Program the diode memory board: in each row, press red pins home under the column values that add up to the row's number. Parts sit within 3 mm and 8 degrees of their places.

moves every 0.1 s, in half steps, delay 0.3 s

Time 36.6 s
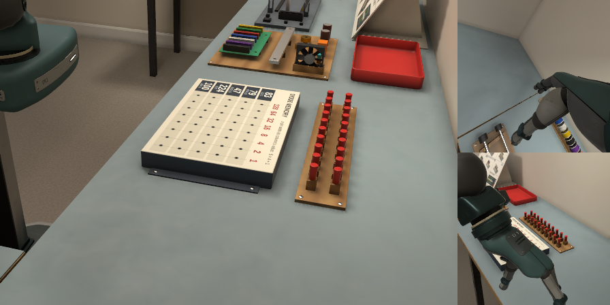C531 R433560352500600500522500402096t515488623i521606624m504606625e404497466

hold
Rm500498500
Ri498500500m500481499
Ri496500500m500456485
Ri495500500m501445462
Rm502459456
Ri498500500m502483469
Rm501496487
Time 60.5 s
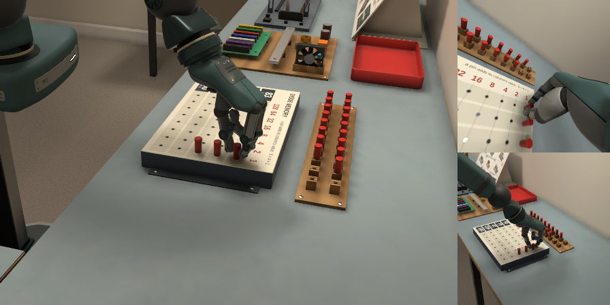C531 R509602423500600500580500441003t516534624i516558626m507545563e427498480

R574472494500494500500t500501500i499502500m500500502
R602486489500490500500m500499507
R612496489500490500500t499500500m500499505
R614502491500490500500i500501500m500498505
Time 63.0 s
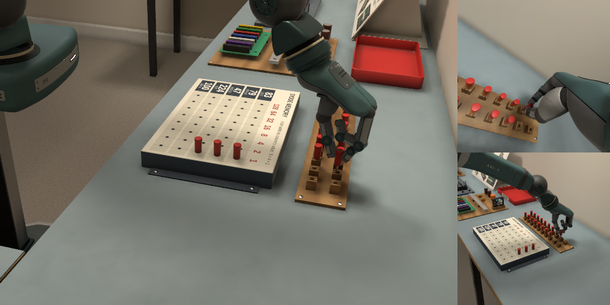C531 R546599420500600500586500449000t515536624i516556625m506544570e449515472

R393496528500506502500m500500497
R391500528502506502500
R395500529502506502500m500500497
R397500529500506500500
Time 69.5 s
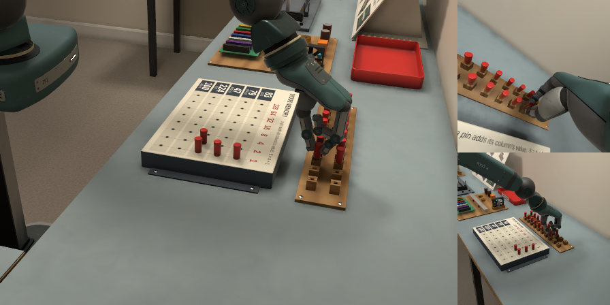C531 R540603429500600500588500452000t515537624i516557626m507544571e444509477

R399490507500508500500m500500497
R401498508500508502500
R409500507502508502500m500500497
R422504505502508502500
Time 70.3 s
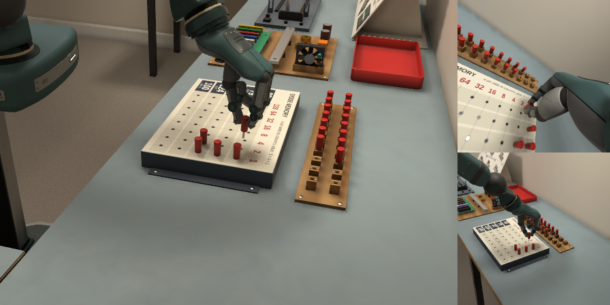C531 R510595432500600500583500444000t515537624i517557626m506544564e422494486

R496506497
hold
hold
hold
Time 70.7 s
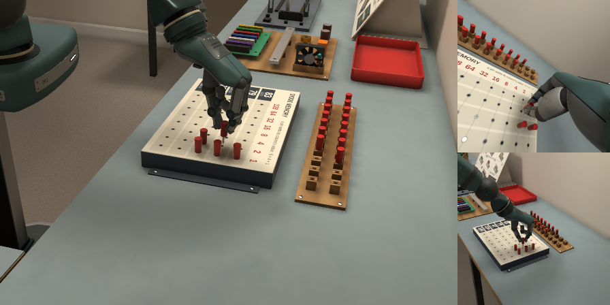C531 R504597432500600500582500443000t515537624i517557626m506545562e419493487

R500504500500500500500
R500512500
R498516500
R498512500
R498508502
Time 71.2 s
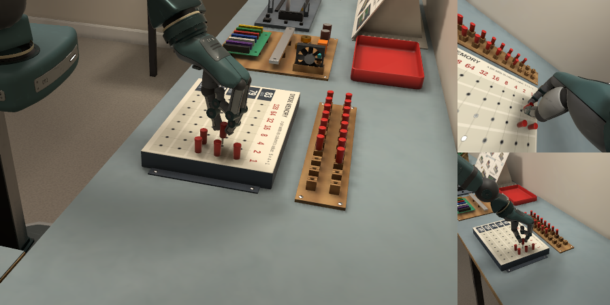C531 R504598432500600500582500443000t515537624i517557626m506545562e420493487

hold
hold
hold
R500508500t503517494i503481492
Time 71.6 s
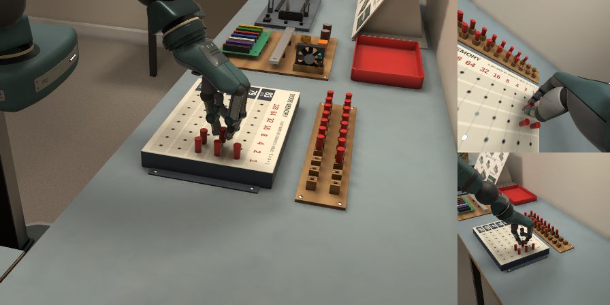C531 R503600432500600500582499443000t515537624i517557626m506545562e421494486

R500512500t503522491i504476489
R498518500t503523491
R498522502t503523490
R500518500
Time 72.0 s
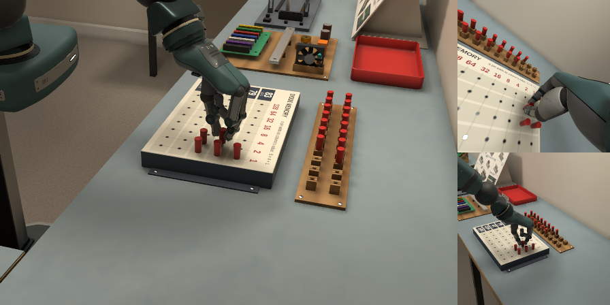C531 R503601432500600500582500443000t516537624i517557626m506545562e421494486

R500512500
hold
hold
R500508500t501512496i502488495
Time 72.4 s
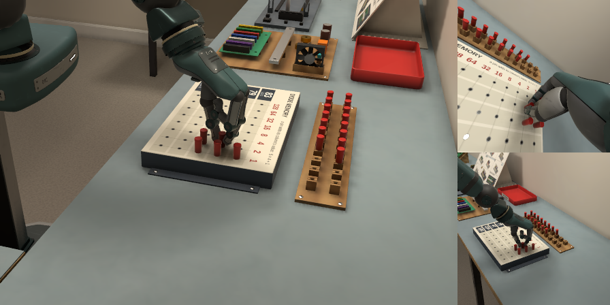C531 R503602432501600499582499443000t516537624i516557625m506545562e422494485

R500504500t500499500i500499500
R500502498t500498500i500502500
R500496498t500497500i500503500
R500482498
R506468499
R533464496500498500500
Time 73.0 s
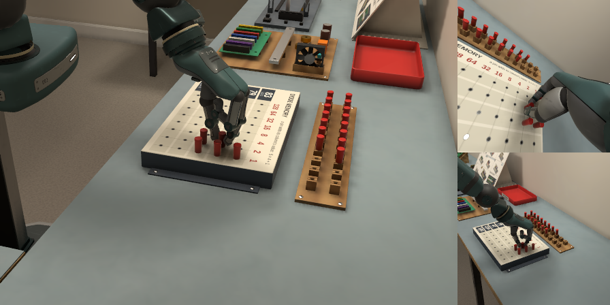C531 R503602432500600500582500443002t515535624i516558626m507545562e422494485

R565470492500494500500m500500501
R592484489500492500500i499501500m500499505
R606494490500490500500t500499500m500497506
R612500489500490500500m500500505
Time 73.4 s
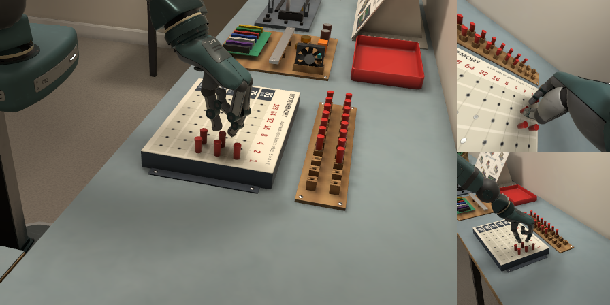C531 R506597432500600500582500443004t515533624i516560625m507545562e421494486

R610502488500492500500m500500503
R606504490500492498500m500500502
R597508492498494498500m500500502
R573524493498496498500m500500502
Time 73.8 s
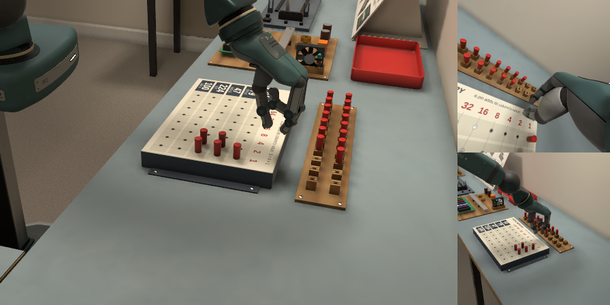C531 R526595429499600500586501449004t515533624i515561625m507543568e433500481

R545538496m500500502
R523538498500498498500m500500502
R508530500m500500502
R500516500m500500502
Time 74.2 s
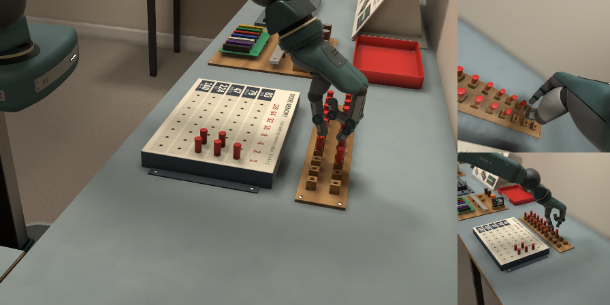C531 R546597427499600500588501453005t515533624i515561625m507543570e447511476

R498506500500500500500m499500502
hold
R500500500m500501501
Rt500504500i501495500
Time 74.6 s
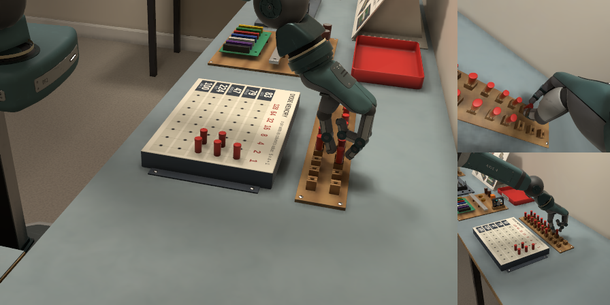C531 R548604427500600500588500453005t515533624i515561625m507543573e450515475

hold
Ri501495500
Rt500501500i500497499
Rt500507498i501492497m500500498
Rt501513496i502487495m500500497
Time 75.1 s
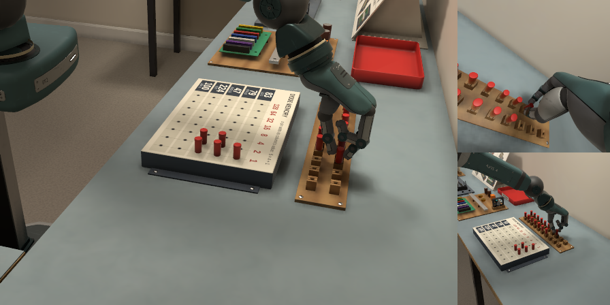C531 R548604427500600500588500453002t515535624i516558626m507544574e450515475

R500496500t502515494i503486494m500500497
R498480500t502515495i503485495m500500497
R492460500m500500497
R465454503500502500500m500500497
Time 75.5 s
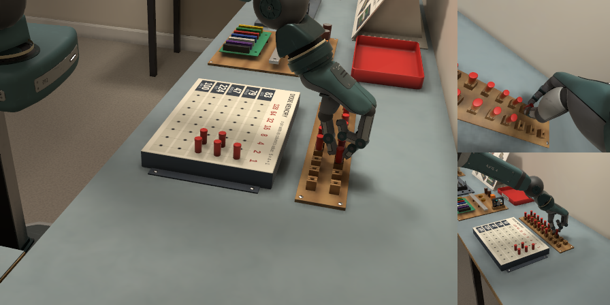C531 R548604427500600500588500453000t515536624i516557625m507544572e450515475

R434460506500504500500t502512496i501487495m500500497
R409476507500506500500t502507498i500492497m500500497
R398492509500508500500t502508497i500490496m500500497
R397500509500508500500t502510497i501489496m500500497
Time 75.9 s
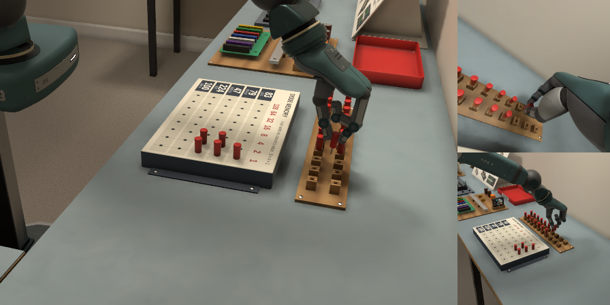C531 R544597427500600500588500452000t515537624i518556626m507544568e447511476

R405502508502508502500t502513496i502487495m500500497
R417504507502508502500t502514495i502486494m500501498
R434508504t502515495m500501498
R457512502500504502500
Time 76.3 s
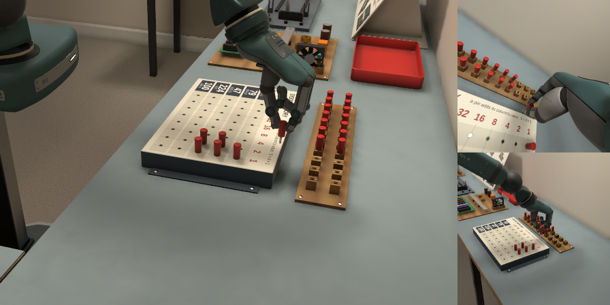C531 R523595429501600499585499448000t515536624i516556625m507544565e433500481

R476516499t502510497i502491497
R490512498t502506498i501494498
hold
Rm500500501
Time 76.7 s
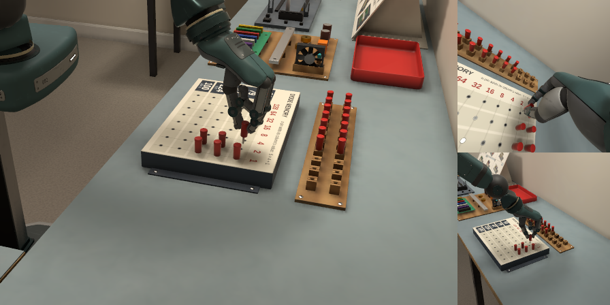C531 R512596430500600500583500444000t515536624i516556625m507545563e424495484

hold
hold
R504502501
R504504501
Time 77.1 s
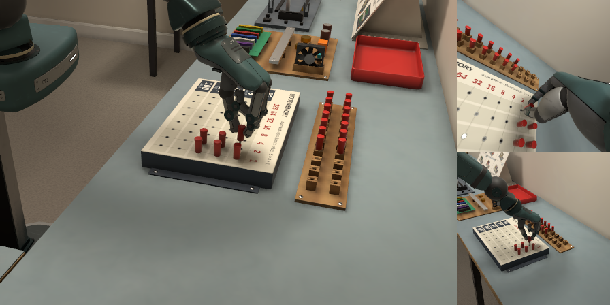C531 R511598430500600500583500444000t516536624i516557625m507545563e424495484

R502512500
R500516502
R498514502
R498508502
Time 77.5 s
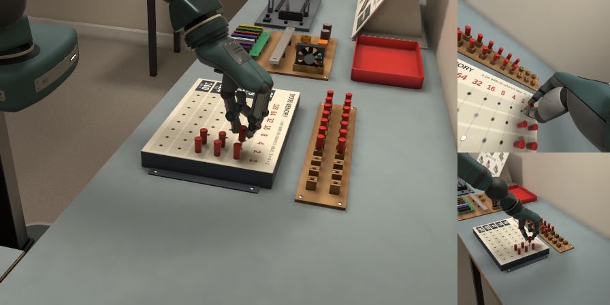C531 R511598430500600500583500444000t516536624i516557625m507545563e425496484

Rt501508498i501492498
Rt501509498i502490497
R500504500t501511497i502489496
Rt501512496i502487495m500500499
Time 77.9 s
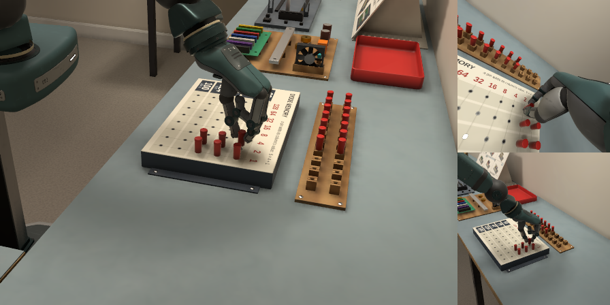C531 R511600430500600500583500444000t516536624i516557625m507545563e426496483

Rt502516494i503483493
R500506502t503522491i504478490
R500512502t503523491i504477490
R500518500i503477489
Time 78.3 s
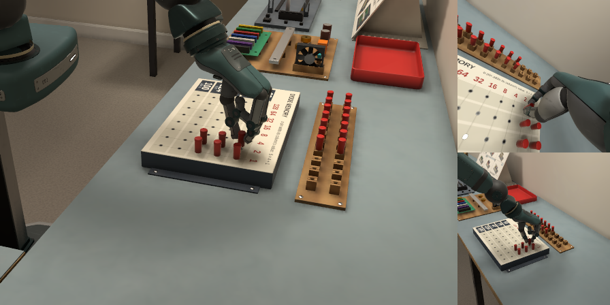C531 R511600430500600500583500444000t516536624i516556625m507545563e426496483

R498522500
R498520500t503523490
hold
hold
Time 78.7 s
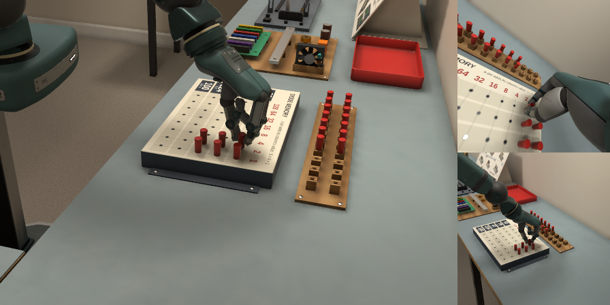C531 R511602430500600500583500444000t516537624i516556625m507545562e426496483

R500508500t501512496i501488496
R500504500t500500501i500499500
R500502500t500498500i500502500
R500496498t500497500i500503500
R500484498
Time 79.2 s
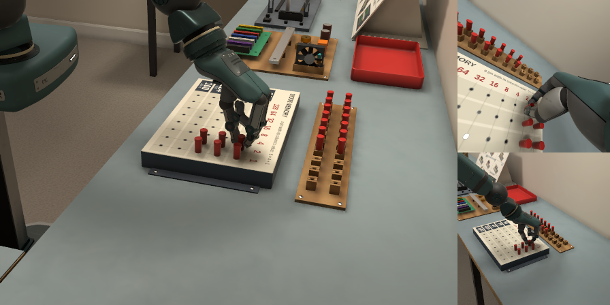C531 R511602430500600500583500444000t515536624i516556625m507545562e427497483

R506470501
R529464506500496500500
R559468511500492500500t500501500m500500501
R585484514500488500500i500501500m500499505
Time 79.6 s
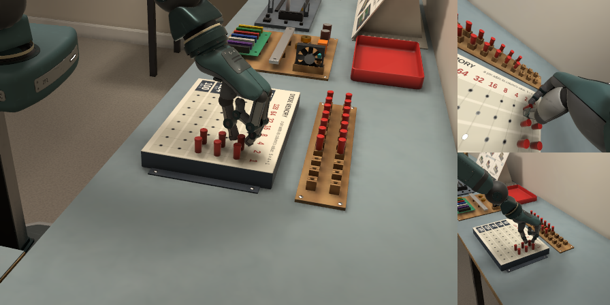C531 R511600430500600500583500444005t515532624i516559625m507545562e426496483

R600494519500488500500t500500501i500502500m500499504
R600504519500488500500t500499500m500499507
R592512520500490498500i499501500
R566526515500492498500m499501504
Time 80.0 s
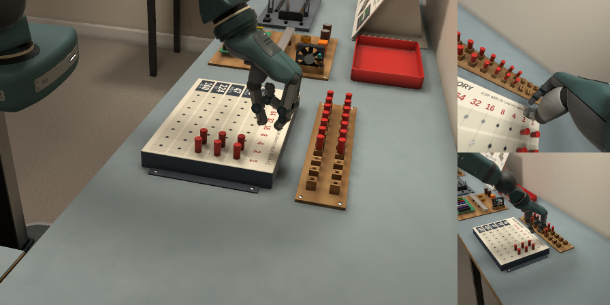C531 R524595432499600500586501450004t515533624i516560625m507544565e430498483

R541536510m499500502
R519536506m500500502
R506528503m500500502
R500518502m500500502
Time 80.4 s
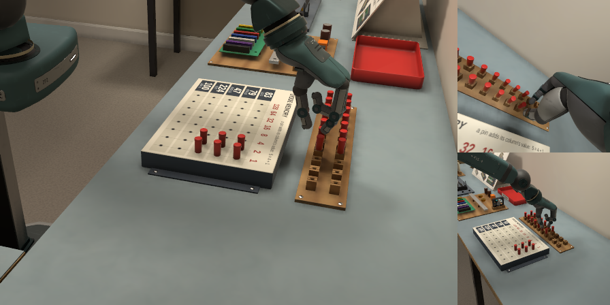C531 R541599435499600500590501455006t515532624i515561625m506544571e442506480

Rm500500502
R500500500
hold
hold
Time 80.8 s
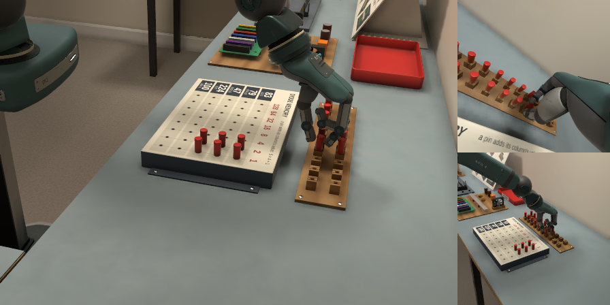C531 R542604436500600500590500456006t515532624i515561625m506544573e445509479

hold
Rt500504500i501495500
hold
Rt500504500i501495500
Rt500501500i500498500
Rt501506498i501493498m500500499
Rt501512496i502488495m500500497
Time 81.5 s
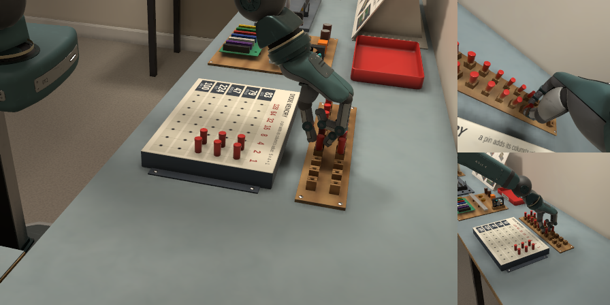C531 R542604436500600500590500456002t515534624i516558626m506544574e445509479

Rt501515494i502485493
Rm500500497
R498488500t501515495i502485495m500500497
R498470500i503485495m500500497
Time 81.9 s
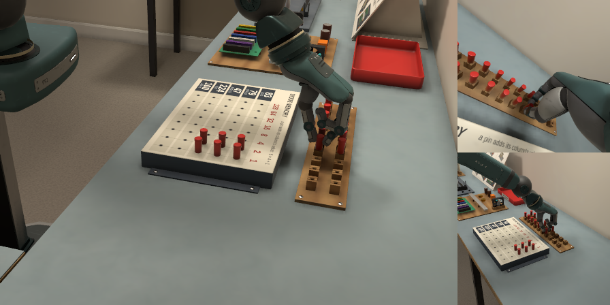C531 R542604436500600500590500456000t516536624i516556625m506544572e445508479

R481456503m500500497
R450456507500502500500
R420468511500504500500t502514495m500500497
R404484514500506500500
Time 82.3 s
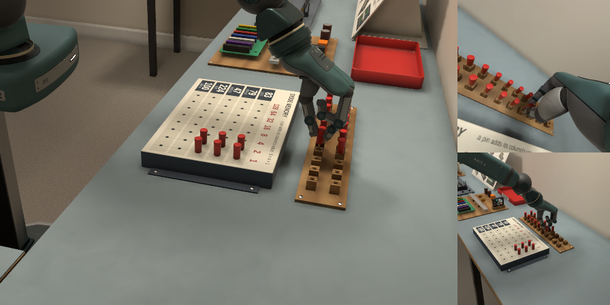C531 R542600436500600500590500456000t515536624i516556626m506544569e444508480

R397496515500506500500m500500497
R394500512500508502500
R394500512502508502500m500501498
R393500514502508502500
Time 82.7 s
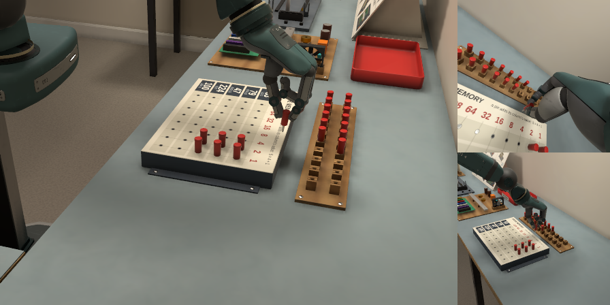C531 R525594439501600500588499453000t514537624i518556626m506544566e432499484

R398500513500508502500
R402500512500510502500t504514496m500500499
R413502510502510500500
R427506508502508502500
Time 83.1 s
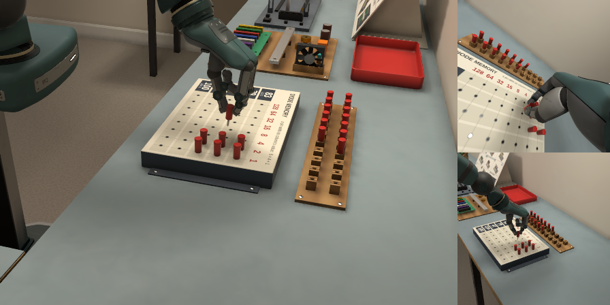C531 R503594442500600500585500448000t514537624i518556626m506545564e417492491

R446510504500506502500
R467516502t503510497i500489496
R484516499t503506498i499493497
R494508499
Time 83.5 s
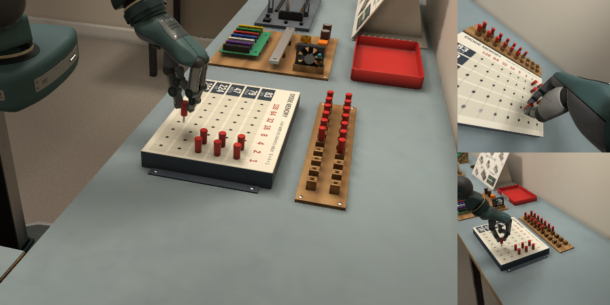C531 R487595444500600500582500443000t515537624i518556626m507545563e405489497

Ri501493498
Rm500500501
hold
Ri501492497
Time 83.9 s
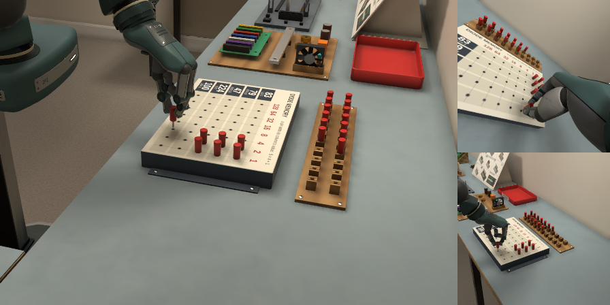C531 R484598444500600500581500442000t517535624i516557625m507545563e403488498

R502504500t500508498
R502508500i501491497m500500499
R500514500
R498516500t500509497
